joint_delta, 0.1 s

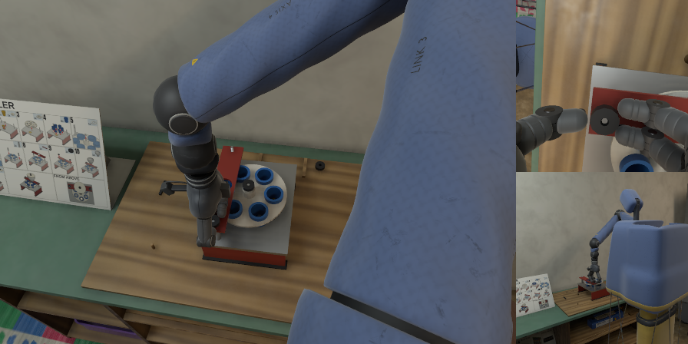R joints 112 23 -127 128 -55 0 -168, 554 -68 174, -1 1 -100, 100 -5 -1, 29, tips 0 -26 159, 15 25 160, -15 25 160. Torso joints 835. Camera 141 -215 907, 61 6 -79, 4 -100 -4

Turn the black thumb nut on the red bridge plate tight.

R500500500499500501501499t500502500i500498500m500498500
